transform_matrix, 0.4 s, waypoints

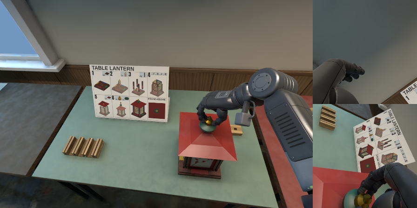R 399 -518 293, -1 -1 -100, 72 70 -1, 18, tips 14 32 123, 24 64 125, 6 65 125, -10 40 63, -21 39 57. L 548 62 586, 47 -17 -87, -81 30 -50, 96, tips 15 12 123, 21 -106 124, 4 -106 125, -13 -107 122, -28 -104 102. Base. Camera 101 -330 750, 66 -4 -75, -13 -99 -6
right matrix: -0.698 0.716 -0.011 0.399 0.716 0.698 -0.006 -0.518 0.003 -0.011 -1.000 0.293; gripper: 0.018; thumb: 0.014 0.032 0.123; index: 0.024 0.064 0.125; middle: 0.006 0.065 0.125; ring: -0.010 0.040 0.063; little: -0.021 0.039 0.057
left matrix: -0.345 -0.813 0.469 0.548 -0.939 0.301 -0.168 0.062 -0.004 -0.498 -0.867 0.586; gripper: 0.096; thumb: 0.015 0.012 0.123; index: 0.021 -0.106 0.124; middle: 0.004 -0.106 0.125; ring: -0.013 -0.107 0.122; little: -0.028 -0.104 0.102
base: 0.000 0.000 0.000

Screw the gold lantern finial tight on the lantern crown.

right matrix: -0.064 0.998 -0.003 0.398 0.998 0.064 -0.005 -0.516 -0.005 -0.004 -1.000 0.294; gripper: 0.003; thumb: 0.019 0.060 0.112; index: 0.022 0.046 0.119; middle: 0.006 0.049 0.118; ring: -0.010 0.040 0.058; little: -0.021 0.039 0.054
left matrix: -0.343 -0.815 0.467 0.549 -0.939 0.299 -0.168 0.063 -0.003 -0.497 -0.868 0.585
